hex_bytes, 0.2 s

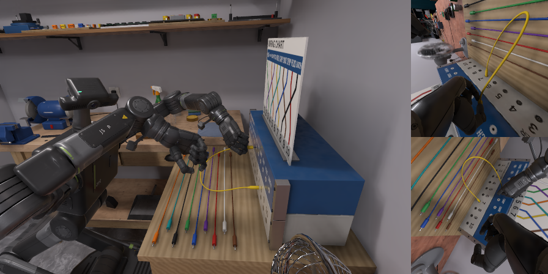R -31 318 482, 51 56 -66, 61 31 73, 12, tips 17 28 107, 18 66 108, 7 43 74, -10 40 66, -21 39 60. L 143 370 715, 82 57 7, 13 -31 94, 1, tips 17 -35 106, 18 -57 108, 6 -45 62, -10 -43 55, -22 -42 50. Base. Camera 513, -2 41 91, 100 4 0

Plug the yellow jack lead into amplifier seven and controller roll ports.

800800800800800800E0A8008008008008008008008008008008008008008008007F280380D800800800FFF800800800800800800800800800800800800800800800800800800
